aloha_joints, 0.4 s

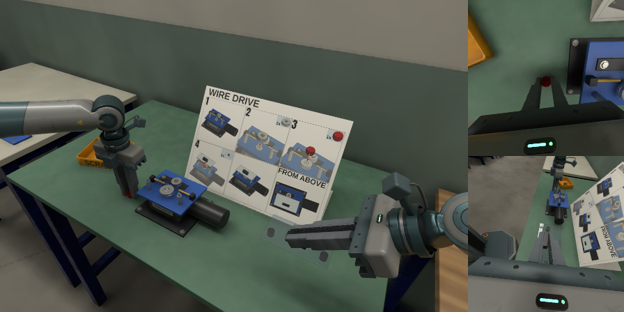R joints -5 70 15 111 -63 75 -55, 482 -393 1027, 25 76 -60, 95 -32 -1, 13. L joints 78 19 -88 79 -101 86 49, 672 67 865, 0 0 -100, -20 -98 0, 24. Torso joints 726. Base. Camera 142 -337 1445, 79 15 -60, 19 -98 2
[1.362, 0.327, -1.538, 1.386, -1.762, 1.500, 0.861, 0.18, -0.079, 1.216, 0.263, 1.946, -1.092, 1.303, -0.960, 0.10, 0.726, 0.000, 0.000, 0.000]

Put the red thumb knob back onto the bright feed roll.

[1.384, 0.326, -1.527, 1.398, -1.745, 1.525, 0.888, 0.00, -0.080, 1.216, 0.265, 1.946, -1.092, 1.303, -0.960, 0.00, 0.726, 0.000, 0.000, 0.000]
